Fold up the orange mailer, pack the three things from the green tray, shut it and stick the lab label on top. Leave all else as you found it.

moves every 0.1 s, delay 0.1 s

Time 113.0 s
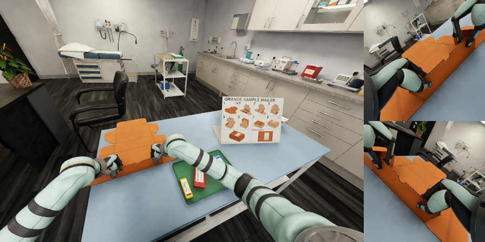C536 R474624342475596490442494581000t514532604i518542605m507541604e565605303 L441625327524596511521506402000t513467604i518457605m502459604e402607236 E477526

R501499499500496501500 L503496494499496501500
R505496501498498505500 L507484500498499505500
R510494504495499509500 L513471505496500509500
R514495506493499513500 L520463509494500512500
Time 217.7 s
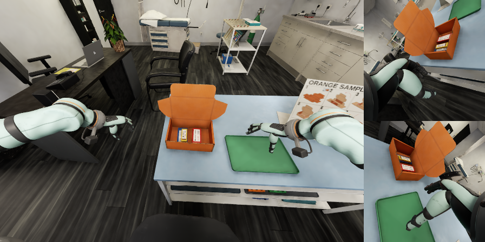C548 R575601316500600500449500586081t512490603i518589604m503589605e631572239 L440600326501600500436501423041t513488605i518434605m504433605e369551260 E504540

R479480512500506502500t500506501i500494501m500493500 L521504505501513498500m500501500
R471474517499508502500t500511501i500488501m500488500 L531508510501519497500t501489498i499507499m500503499
R468471520499510503500t500515501i500486501m500488500 L540511514502524496500t500498500i500502500m500502500
R467470521499511504500t500513500i500488500m500488500 L545512515503527496500t500493499i500505499m500503500
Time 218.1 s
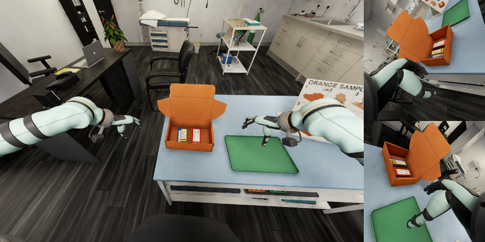C547 R565592322497600499458500591071t513497604i518580605m503581605e627568255 L451603330504600501420504440034t513483604i518437605m504435605e376564272 E504540

R467469520499510504500t500512500i500489500m500488500 L547511514503527496500t501482496i500512498m500508499
R468468520500510503500t500512500i500489500m500488500e476488543 L546511513503527495500t500499500i500501500m500501500
R468469520500510503500t500506500i500489500m500488500e473487541 L543513512503526495500t500505501m500500501
R466470519500510504500t500505500i500495500m500495500e471483538 L532521510502522497500m500498501
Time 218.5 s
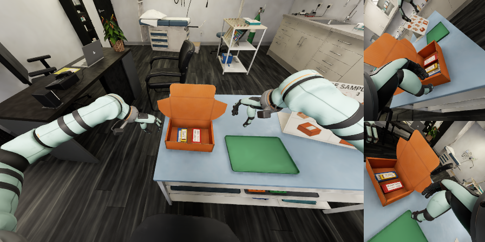C548 R550579332493600498473500596042t512512605i518566606m503567605e616561274 L471609336511599501403511477020t513474603i518443604m504440605e392577286 E504540

R466470520500510504500t500503500i500496500m500496500e469481535 L521529508501518498500
R467470521500510503500t500503500m500498500 L511530504501510499500
R468473523500510502500t500499500i500499500m500499500 L503527500501504500500
R471481530501509499500t501507499i500495499m500497499 L500520499
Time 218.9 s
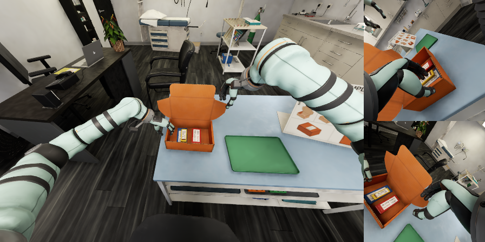C548 R535567342488599498489500599033t512516605i518561606m503561605e602551288 L480622339514599499401514500031t513483605i518439605m504438605e401585289 E504540

R474489537502508496500t500502500i500499500m500499500 L500513499t500496500i500502500m500503500
R475494540502508494500t500505499i500497499m500498499 L500506499t500494500i500504500m500505500
R476496540502508494500t500499500i500502500m500501500 Lt500494500i500504500m500505500
R477498536502507495500 L500499499t500495500i500504500m500506500
